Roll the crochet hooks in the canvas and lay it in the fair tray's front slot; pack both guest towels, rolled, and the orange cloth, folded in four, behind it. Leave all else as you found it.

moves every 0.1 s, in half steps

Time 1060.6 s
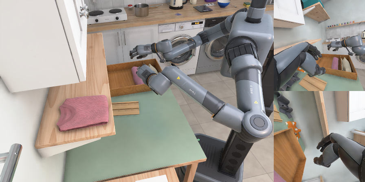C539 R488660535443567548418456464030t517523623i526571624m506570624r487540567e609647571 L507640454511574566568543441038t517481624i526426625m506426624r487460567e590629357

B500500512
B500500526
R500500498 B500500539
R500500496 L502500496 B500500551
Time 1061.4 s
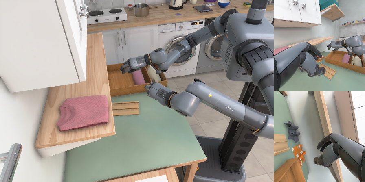C539 R476660493433567531430456444030t517523623i526571624m506570624r487540567e583647560 L515640419493574567581543460038t517481624i526426625m506426624r487460567e621629349

B500500576
R502498498 B500500574
B500500570
B500500564
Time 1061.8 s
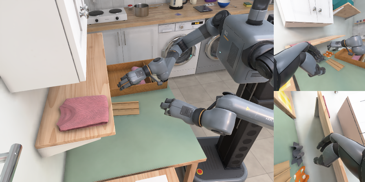C539 R475660452427567514446456428030t517523623i526571624m506570624r487540567e564647545 L531640390477574563589543482038t517481624i526426625m506426624r487460567e648629348

B500500555
R498500504 B499500544
B499500532
B500500521
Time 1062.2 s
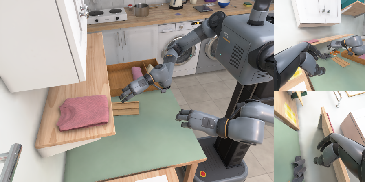C539 R478660431426567504456456422030t517523623i526571624m506570624r487540567e554647534 L542640377469574560590543493038t517481624i526426625m506426624r487460567e665629350

R500500504 L498500504
hold
L496500502
hold
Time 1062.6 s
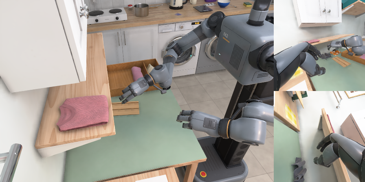C539 R478660431426567504456456422030t517523623i526571624m506570624r487540567e553647533 L542640377469574559590543494038t517481624i526426625m506426624r487460567e667629351

hold
R500500500
hold
hold
hold
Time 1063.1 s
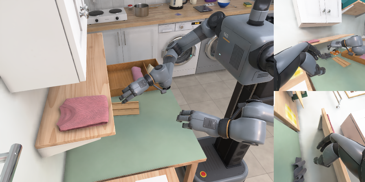C539 R478660431426567504456456422030t517523623i526571624m506570624r487540567e553647533 L542640377469574559590543494038t517481624i526426625m506426624r487460567e667629350

R500504500 L500504500
R500514500e500514500 L500514500e500514500
R502528500e500530500 L500528500e500530500
R500542500e500540500 L500542500e500540500
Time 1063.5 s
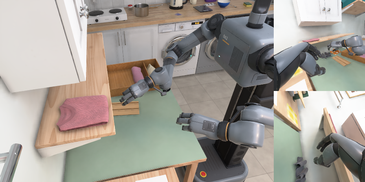C539 R478665431426567504456456422030t517523623i526571624m506570624r487540567e553651533 L542645377469574559590543494038t517481624i526426625m506426624r487460567e667632351

R498550500e502544500 L500550500e500544502
R500550500e504546500 L500550500e500544502
R502542500e502542500 L500542500e500542500
R500536500e498538500 L500536500e500540500
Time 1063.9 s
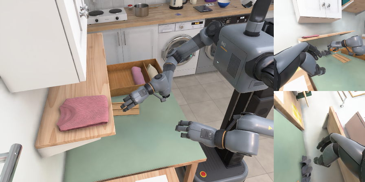C539 R478675431426567504456456422030t517523623i526571624m506570624r487540567e554660533 L542655377469574559590543494038t517481624i526426625m506426624r487460567e667642351

R500536500e498538500 L500538502e500540500
R500538500e500540500 L500540502e500540500
R500540500e500542500 L500540500e500540500
R500540500e500542500 L500538500e500540500
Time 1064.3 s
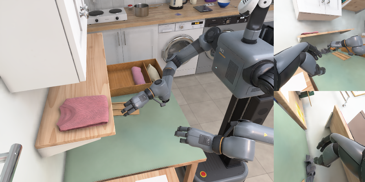C539 R478684431426567504456456422030t517523623i526571624m506570624r487540567e553669532 L542664377469574559590543494038t517481624i526426625m506426624r487460567e667651351

R500532500e498538500 L500532500e500538498
R500518500e496528500 L500520500e500528498
hold
hold
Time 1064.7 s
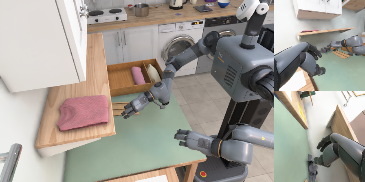C539 R478687431426567504456456421030t517523623i526571624m506570624r487540567e553675533 L542668377469574559590543494038t517481624i526426625m506426624r487460567e667657350

hold
hold
hold
R492506501
R482510502
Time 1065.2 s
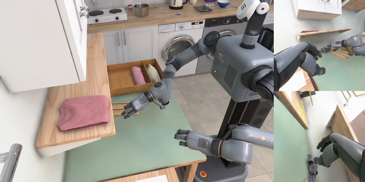C539 R477688431426567504456456421030t517523623i526571624m506570624r487540567e553675532 L542668377469574559590543494038t517481624i526426625m506426624r487460567e667656350

R470512503
R460516502
R450520503
R444524504
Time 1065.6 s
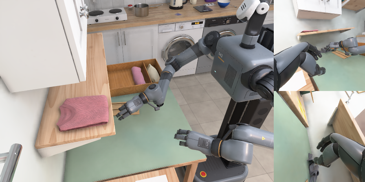C539 R469691431426567504456456421030t517523623i526571624m506570624r487540567e552674530 L542668377469574559590543494038t517481624i526426625m506426624r487460567e667656350

R440526504
R440526502
R438524502e487490471
R440524502e487488469
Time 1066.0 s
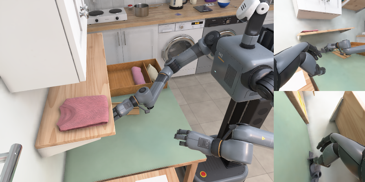C539 R455697432426567504456456422030t517523623i526571624m506570624r487540567e550673524 L542668377469574559590543494038t517481624i526426625m506426624r487460567e667656350

R440526504e490492463
R442526504e493494456
R448522503498502500500e495492456
R458516502e498492460
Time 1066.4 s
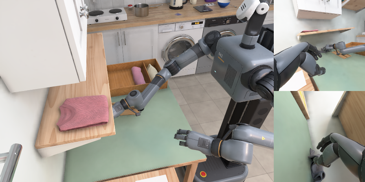C539 R442702433426567504455456422030t517523623i526571624m506570624r487540567e548671515 L542668377469574559590543494038t517481624i526426625m506426624r487460567e667656350

R470512501
R480510502
R488504501
hold
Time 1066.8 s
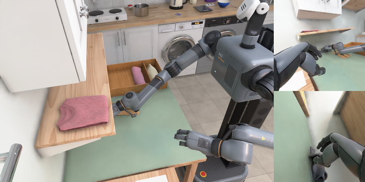C539 R437704433426567504455456422030t517523623i526571624m506570624r487540567e548670509 L542668377469574559590543494038t517481624i526426625m506426624r487460567e667656350

R500500502
hold
hold
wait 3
R500498502
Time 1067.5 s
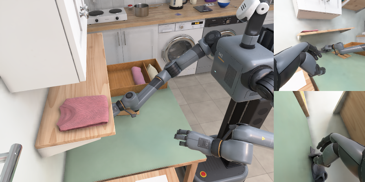C539 R437704433426567504455456422030t517523623i526571624m506570624r487540567e548670509 L542668377469574559590543494038t517481624i526426625m506426624r487460567e667657350

hold
hold
hold
hold
Re489486509
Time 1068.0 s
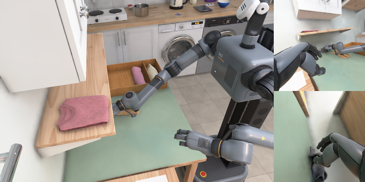C539 R437704433426567504455456422030t517523623i526571624m506570624r487540567e548670510 L542668377469574559590543494038t517481624i526426625m506426624r487460567e667657350

Re483476514
Re483476512
Re487480507
R498500498
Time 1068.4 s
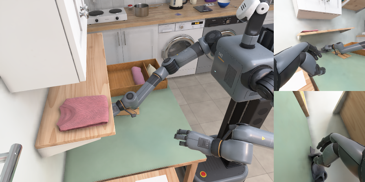C539 R437704433426567504455456422030t517523623i526571624m506570624r487540567e544665512 L542668377469574559590543494038t517481624i526426625m506426624r487460567e667656350

R494502499
R492502497
R490502497
R490502497
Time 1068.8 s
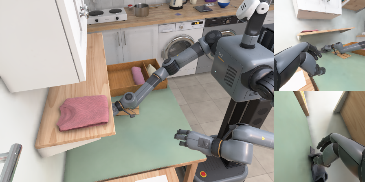C539 R435705433426567504455456422030t517523623i526571624m506570624r487540567e544665509 L542668377469574559590543494038t517481624i526426625m506426624r487460567e667656350

R490502497
R490504499e496492484
R490502497500498500500
R488498497500498502500
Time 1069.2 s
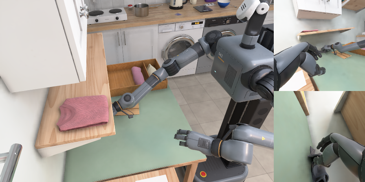C539 R433705432426567504456455422030t517523623i526571624m506570624r487540567e544663505 L542668377469574559590543494038t517481624i526426625m506426624r487460567e667657350

R490500497
R494506497
R493506493
R491504495500500498500
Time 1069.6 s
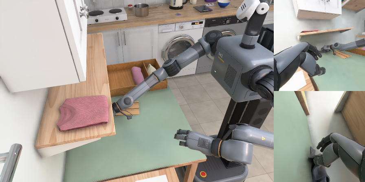C539 R431706431425566504456455422030t517523623i526571624m506570624r487540567e544661500 L542668377469574559590543494038t517481624i526426625m506426624r487460567e667657350

R492506499e488462477
R492506501e487450475
R493500507e492462481
R497502506e497490494
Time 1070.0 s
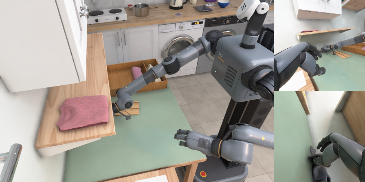C539 R429707431426567504456455422030t517523623i526571624m506570624r487540567e542654496 L542668377469574559590543494038t517481624i526426625m506426624r487460567e667656350

R500500500500500498500
hold
R500498500
Rt500501500m500499500
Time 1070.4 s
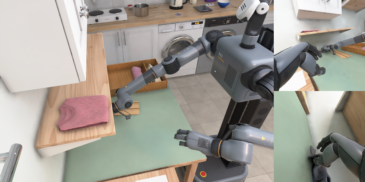C539 R429707431426567504456456422030t517523623i526571624m506570624r487540567e542653496 L542668377469574559590543494038t517481624i526426625m506426624r487460567e667657350

R502500500m500499500
R502502500t500506499i500498500m500498500r500500499
R502502500t500503500m500497500r500500501
R502502500t500504500i500496500m500496500r500500501
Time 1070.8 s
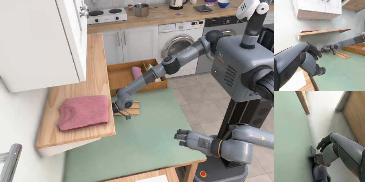C539 R429707431426567504456456422024t517527623i526569624m506567624r487540567e542654496 L542668377469574559590543494038t517481624i526426625m506426624r487460567e667656350

R502504500i500496500m500496500
Rt500503500i500496500m500496500
R502502500t500503500i500496500m500496500r500500499
Rt500503500i500496500m500496500
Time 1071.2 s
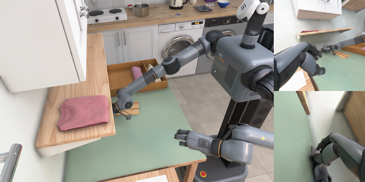C539 R430708431426567504456456422016t517530623i525564624m506562624r487540567e542654496 L542668377469574559590543494038t517481624i526426625m506426624r487460567e667656350

R502502502t500503500i500496500m500495500
Rt500503500i500496500m500495500
R502502500t500503500i500496500m500495500
R502502500t500503500i500496500m500495500
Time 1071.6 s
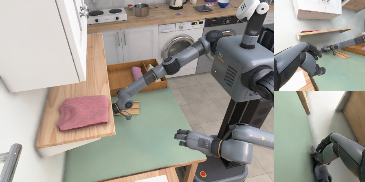C539 R430708431426567504456456422007t517534623i525559625m506556625r487540566e542655497 L542668377469574559590543494038t517481624i526426625m506426624r487460567e667656350

Rt500503500i500495500m500495500
Rt500504500i500495500m500495500
Ri500495500m500495500
Rt500504500i500495500m500495500
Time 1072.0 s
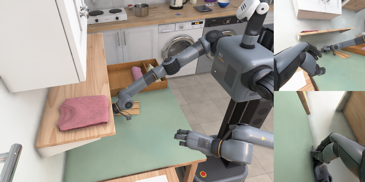C539 R430708431426567504456456422000t517536624i524554625m506551625r487540566e542655497 L542668377469574559590543494038t517481624i526426625m506426624r487460567e667656350

Rt500505500i499494499
Rt500507500i499494499
Rt501509497m500494497
Rt501517494i499490497m500490495r500500497
